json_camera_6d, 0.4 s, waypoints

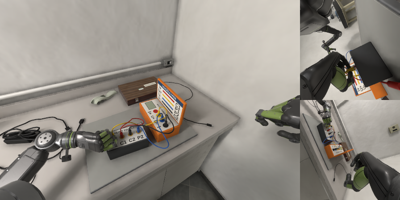R 307 73 306, 4 37 93, -79 -55 26, 14, tips 17 27 106, 17 68 108, 6 44 74, -10 40 66, -21 39 60. L -148 144 506, 66 -28 70, -74 -38 55, 1, tips 17 -35 106, 19 -56 107, 7 -45 62, -11 -43 55, -22 -42 50. Base. Camera 1439, 0 -78 -63
{"right": {"position": [0.307, 0.073, 0.306], "rotation": [-0.609, 0.745, -0.274, -0.792, -0.553, 0.257], "gripper": 0.014, "thumb": [0.017, 0.027, 0.106], "index": [0.017, 0.068, 0.108], "middle": [0.006, 0.044, 0.074], "ring": [-0.010, 0.040, 0.066], "little": [-0.021, 0.039, 0.060]}, "left": {"position": [-0.148, 0.144, 0.506], "rotation": [-0.115, 0.881, 0.458, -0.742, -0.383, 0.550], "gripper": 0.001, "thumb": [0.017, -0.035, 0.106], "index": [0.019, -0.056, 0.107], "middle": [0.007, -0.045, 0.062], "ring": [-0.011, -0.043, 0.055], "little": [-0.022, -0.042, 0.050]}, "base": [0.000, 0.000, 0.000]}

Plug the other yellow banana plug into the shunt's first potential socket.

{"right": {"position": [0.307, 0.073, 0.306], "rotation": [-0.608, 0.745, -0.275, -0.793, -0.553, 0.257], "gripper": 0.015, "thumb": [0.018, 0.026, 0.107], "index": [0.017, 0.067, 0.107], "middle": [0.006, 0.044, 0.073], "ring": [-0.010, 0.040, 0.065], "little": [-0.021, 0.039, 0.060]}, "left": {"position": [-0.148, 0.154, 0.514], "rotation": [-0.113, 0.885, 0.453, -0.742, -0.378, 0.553], "gripper": 0.000, "thumb": [0.021, -0.056, 0.093], "index": [0.024, -0.036, 0.093], "middle": [0.007, -0.045, 0.063], "ring": [-0.010, -0.043, 0.055], "little": [-0.021, -0.042, 0.052]}, "base": [0.000, 0.000, 0.000]}
